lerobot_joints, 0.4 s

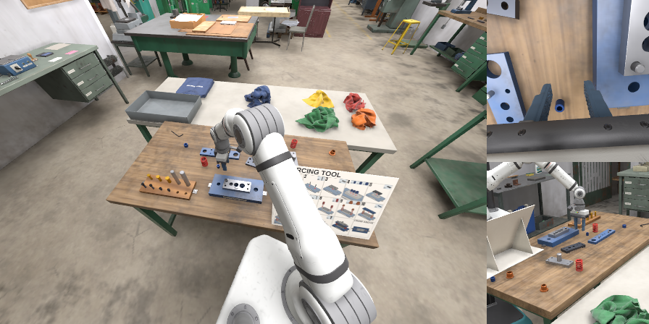R joints -53 53 82 -2 47 129, 437 495 63, 0 -4 -100, -96 -27 1, 44. Torso joints 582. Base. Camera -8 182 766, 56 26 -79, 42 -91 0
{"j1.pos": -53.2, "j2.pos": 52.9, "j3.pos": 82.4, "j4.pos": -1.9, "j5.pos": 46.6, "j6.pos": 129.0, "grip.pos": 40, "t1.pos": 581.8, "forward.pos": 0.0, "left.pos": 0.0, "turn_left.pos": 0.0}

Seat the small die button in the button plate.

{"j1.pos": -55.4, "j2.pos": 59.8, "j3.pos": 70.4, "j4.pos": -0.2, "j5.pos": 50.4, "j6.pos": 130.0, "grip.pos": 40, "t1.pos": 581.8, "forward.pos": 0.0, "left.pos": 0.0, "turn_left.pos": 0.0}
